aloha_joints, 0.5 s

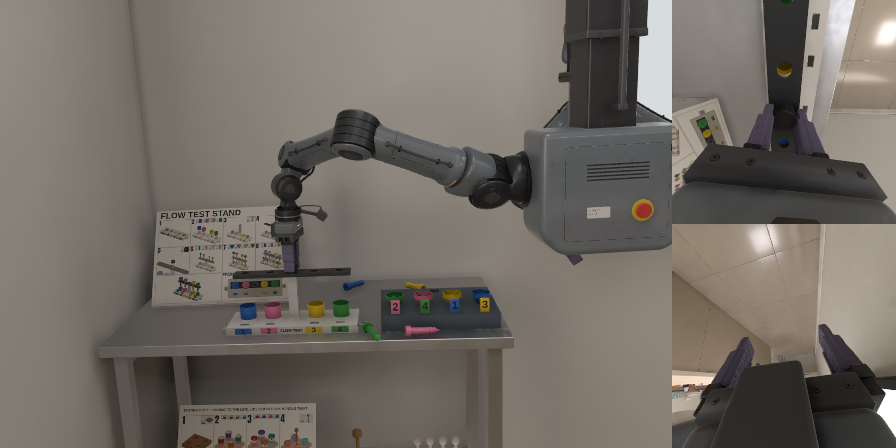R joints 127 -20 -108 117 -72 46 135, 214 -22 145, -11 -57 -81, 98 -18 0, 94. L joints 36 120 -57 91 -72 23 148, 196 726 162, 0 0 -100, -97 25 0, 30. Torso joints 397. Camera -1440 618 606, 98 -1 -20, -2 -100 -5
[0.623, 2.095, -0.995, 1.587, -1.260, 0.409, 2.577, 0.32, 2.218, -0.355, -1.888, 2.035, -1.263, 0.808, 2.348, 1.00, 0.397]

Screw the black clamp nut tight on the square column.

[0.444, 2.173, -0.989, 1.625, -1.072, 0.511, 1.602, 0.01, 2.219, -0.354, -1.887, 2.035, -1.264, 0.810, 2.347, 1.00, 0.396]
